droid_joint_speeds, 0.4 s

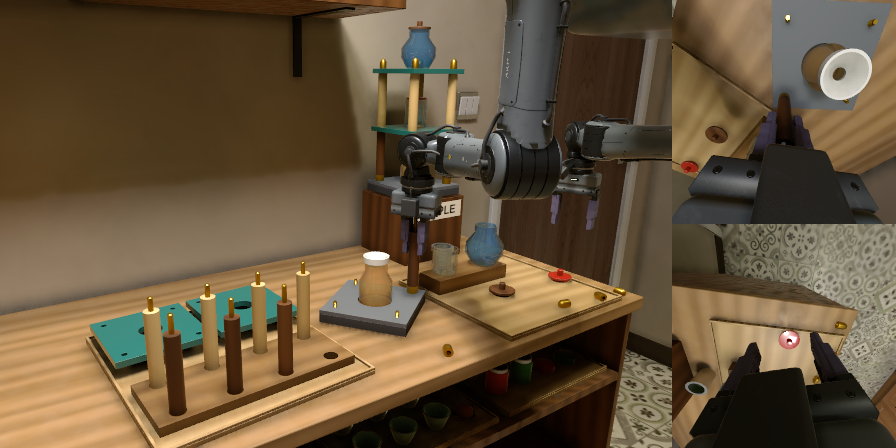R joints -21 -1 4 111 25 -91 42, 300 -300 943, 0 0 -100, -95 -31 0, 72. L joints -5 3 -26 97 48 -91 97, 366 150 934, 1 -1 -100, 88 47 0, 23. Torso joints 665. Base. Camera -466 886 1292, 81 -52 -27, -54 -84 1

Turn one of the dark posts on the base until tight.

[0.00, 0.00, 0.00, 0.00, 0.00, 0.00, 0.00, 0.24, -0.10, 0.01, 0.20, 0.09, -0.99, 0.00, -1.39, 1.00, 0.000, 0.000, 0.000, 0.000]
